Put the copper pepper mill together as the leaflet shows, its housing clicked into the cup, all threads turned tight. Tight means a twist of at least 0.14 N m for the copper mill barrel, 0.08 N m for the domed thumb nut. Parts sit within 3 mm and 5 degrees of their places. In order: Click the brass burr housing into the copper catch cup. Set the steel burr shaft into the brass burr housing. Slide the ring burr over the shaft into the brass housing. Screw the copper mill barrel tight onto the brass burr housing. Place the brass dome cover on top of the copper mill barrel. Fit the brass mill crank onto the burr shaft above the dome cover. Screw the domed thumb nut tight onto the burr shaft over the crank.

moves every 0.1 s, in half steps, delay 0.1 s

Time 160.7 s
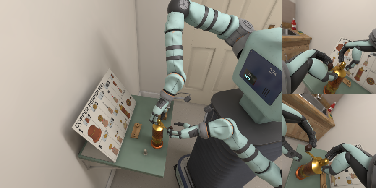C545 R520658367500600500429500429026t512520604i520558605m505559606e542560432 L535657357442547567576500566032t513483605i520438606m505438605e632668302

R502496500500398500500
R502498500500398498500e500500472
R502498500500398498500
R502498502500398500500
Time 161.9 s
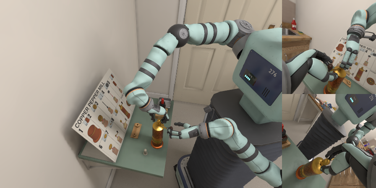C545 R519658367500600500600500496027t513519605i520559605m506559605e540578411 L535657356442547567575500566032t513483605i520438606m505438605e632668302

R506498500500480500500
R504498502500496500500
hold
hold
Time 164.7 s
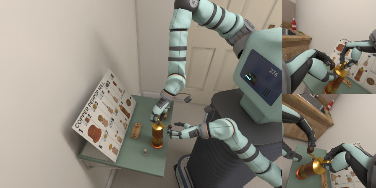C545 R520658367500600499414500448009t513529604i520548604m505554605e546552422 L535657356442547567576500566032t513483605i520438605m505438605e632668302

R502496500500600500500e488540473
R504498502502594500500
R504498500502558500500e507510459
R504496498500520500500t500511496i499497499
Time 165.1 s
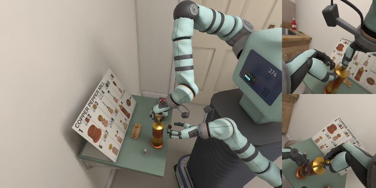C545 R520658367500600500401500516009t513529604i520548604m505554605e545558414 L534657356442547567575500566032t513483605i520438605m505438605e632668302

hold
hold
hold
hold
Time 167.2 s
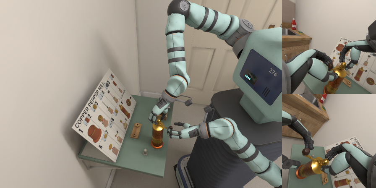C545 R520658367500600500417501444027t512520604i520559605m506560606e541561432 L535657356442547567576500565032t513483605i520439605m505438605e632668302

R502498500500396500500
R502496500498398500500
R502494500500398500500e503496456
R502496500500398500500
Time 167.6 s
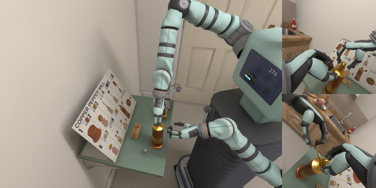C545 R520658367500600500480500402027t512520604i520559605m506560606e543558432 L535657356442547567576500566032t513483605i520439605m505438605e632668302

R502498500500398498500e484546479
R502498502502398498500e481562485
R500498506502400500500
R502498502502400500500e492558452
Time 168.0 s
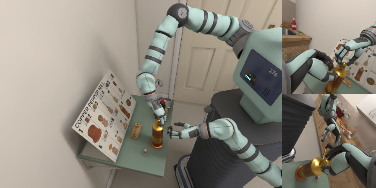C545 R520658367500600500555500417027t512520604i520559605m506560606e540566426 L535657356442547567576500566032t513483605i520439605m505438605e632668302

R504498498502400500500
R504498500502400500500
R506498500500398500500
R506496498500422500500e514530447 Le498502500
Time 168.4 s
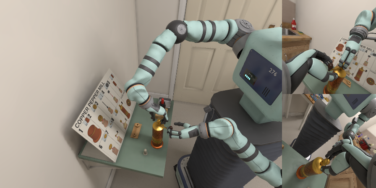C545 R519658367500600500597500478027t512520604i520559605m506560606e539577414 L535657356442547567576500566032t513483605i520439605m505438605e632668302

R506496500502464500500
hold
hold
hold
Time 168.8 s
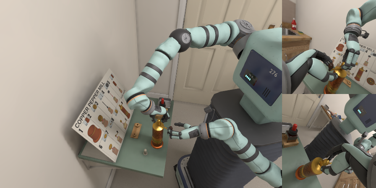C545 R520658367500600500599500513027t512520604i520559605m506560606e541581407 L535657356442547567576500566032t513483605i520439605m505438605e632668302

hold
hold
R504498500
hold
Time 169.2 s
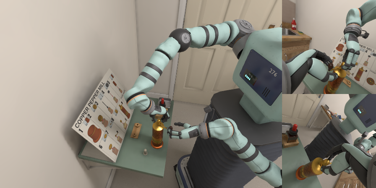C545 R520658367500600501599500513027t512520604i520559605m506560606e541581407 L535657356442547567576500566032t513483605i520439605m505438605e632668302

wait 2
R502498502t500505500i500496500m500494499
R500498502
R500498502498498500500i500496500m500494500
R500498502t500504500i500496500m500495500
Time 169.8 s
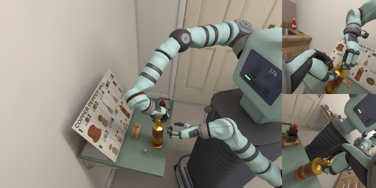C545 R520658367500600501599500513021t512523604i520557605m506556605e541581407 L535657356442547567576500566032t513483605i520439605m505438605e632668302

Rt500503500i500496500m500495500
Rt500504500i500496500m500497500
Rt500499500i500496500m500500499
R502498500500508500500i500495500m500501500
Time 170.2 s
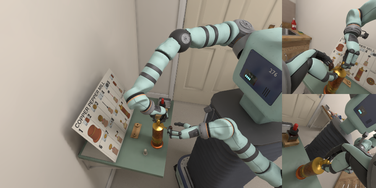C545 R519658367500600500599500514015t512525605i520553605m506552606e541581407 L535657356442547567576500566032t513483605i520439605m505438605e632668302

R502498502500544500500t501504499i500499500m500497499
R502498504500580500500t501511498i499498499m499494499
R502496506500598500500t502513497i499498499m499493498
R502496506500602500500t501512496i499496498
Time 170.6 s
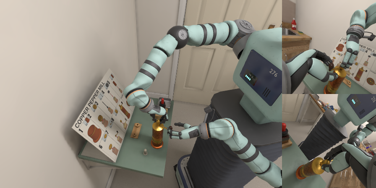C545 R520658367500600500598500482013t512526604i520551605m506552606e539579414 L535657356442547567576500565032t513483605i520439605m505438605e632668302

R502496504498604500500t501512496i499495498m500492496
R504496502498604500500t501512496e504458572
R504496500498604500500
R504496500500602500500
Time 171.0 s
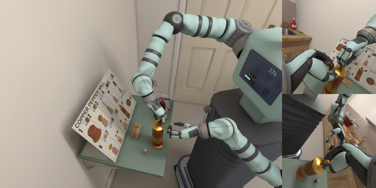C545 R520658367500600501558501419011t512528604i519550605m506552605e538572432 L535657356442547567576500565032t513483605i520439605m505438605e632668302

R504494500500602500500 Li500499500
R504494500498602500500
R504496500498602500500
R504496500500602500500
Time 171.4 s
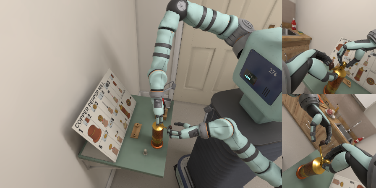C545 R520658367500600500484500401011t512527604i519550605m506552605e542560435 L535657356442547567576500566033t513483605i520438605m505438605e632668302

R502496500500602502500 Li500501500
R502496498500600502500e517484436
R502496498502600502500e503508458
R502498500502602500500e492530471
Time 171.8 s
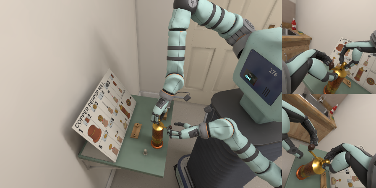C545 R520658367500600499420500440011t512527604i519550605m506552605e546553421 L535657356442547567576500566033t513483605i520438605m505438605e632668302

R502498502500602500500e499526456
R504498500500594500500
R506494496502558500500
hold
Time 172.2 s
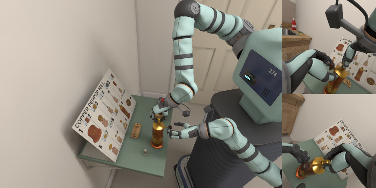C545 R520658367500600500401500511011t512527604i519550605m506552605e547557412 L534657356442547567576500566033t513483605i520438605m505438605e632668302

Rt501508498i500498500m499493498
hold
Ri500498499
Rm500493497
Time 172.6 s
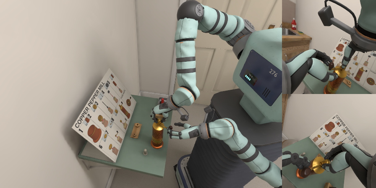C545 R521658366501600501402500520012t512527604i520551605m505552606e547557409 L535657356442547567576500566033t513483605i520438605m505438605e632668302

R500496502
hold
hold
hold
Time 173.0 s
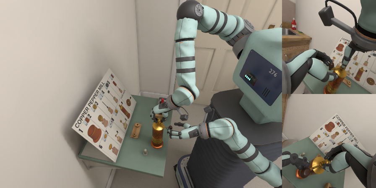C545 R520658367501600501402500519012t513527605i520550605m506551606e547557409 L535657356442547567576500566033t513483605i520438605m505438605e632668302

Rt500505499i500499500m500497499
Rt499500500i500499500m500499500
Rt500499500i500501500m500501500
R502496502500494500500t500498500i500502500m500502500
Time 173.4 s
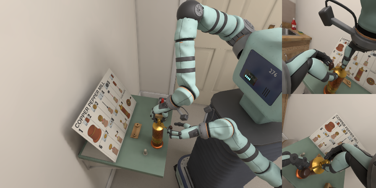C545 R520658367501600501402500519013t512526605i520551605m506552606e547557409 L535657356442547567576500566033t513483605i520438605m505438605e632668302

R502496502500458500500t500498500i500503500
R502498502498420500500t500497500i500503500m500503500
R502498504498402500500t500495499i500506500m500506499
R500498504500398500500e481510590
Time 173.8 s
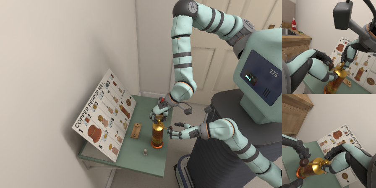C545 R520658366501600501402501480019t512523605i520554605m506555606e545557417 L535657356442547567576500565032t513483605i520438605m505438605e632668302

R500498504500398500500t500497500
R502498502498396500500i500502500
R504498500498396500500
R502496500500396500500
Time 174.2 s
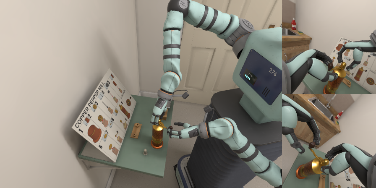C545 R520658367500600501444500417027t512519605i520558605m506560605e542559434 L535657357442547567576500566032t513483605i520438605m505438605e632668302

R502496500500398500500
R502496500500398498500e494516472
R502496500500398498500
R502498502500398500500e484550475
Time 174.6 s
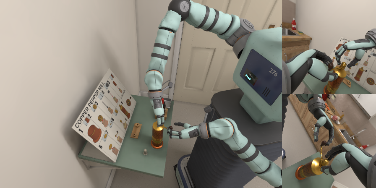C545 R520658367499600500519500402027t512519605i520559605m506560605e542559430 L535657356442547567576500566032t513483605i520438605m505438605e632668302

R502498502500398500500e484560475
R502498502502400500500
R502496500502400500500
R504498498502400500500e503554436
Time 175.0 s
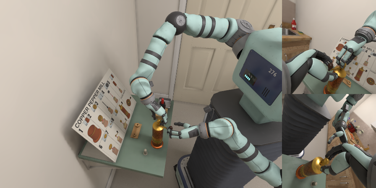C545 R519658367499600500582501443027t512519605i520559605m506560605e539570423 L534657356442547567575500566032t513483605i520438605m505438605e632668302

R506498500502400500500
R506498500502406500500
R504496500500442500500
R504496500500480500500
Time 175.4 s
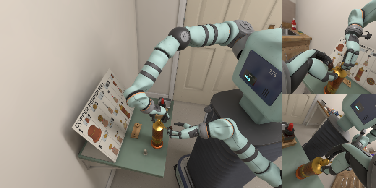C545 R520658366500600499600500509027t512519605i520559605m506560605e541580409 L535657356442547567576500566032t513483605i520438605m505438605e632669302

hold
hold
hold
hold
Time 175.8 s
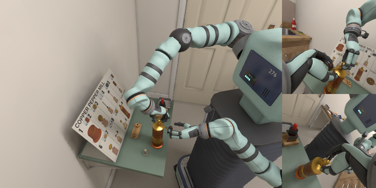C545 R520658367500600499599500513027t512519605i520559605m506560605e541580406 L535657356442547567576500566032t513483605i520438605m505438605e632669302

R504498502
hold
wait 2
R502498502t500506500i500497501m499495501
R500498502m499495501
